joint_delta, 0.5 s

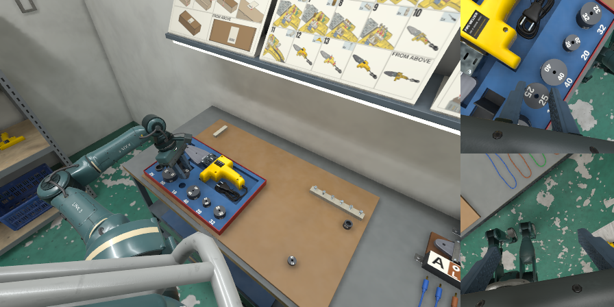R joints -16 135 41 96 -45 100 -147, 381 -292 1159, 0 0 -100, 0 -100 0, 110. L joints 98 121 -89 108 -74 89 -59, 241 536 920, 23 -26 -94, -74 -67 0, 33. Torso joints 311. Base. Camera 152 -43 1561, 30 64 -71, 89 -46 -4

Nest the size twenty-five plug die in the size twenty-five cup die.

R500501500499500501499500 L491501518271492573281490 T499 B500500500
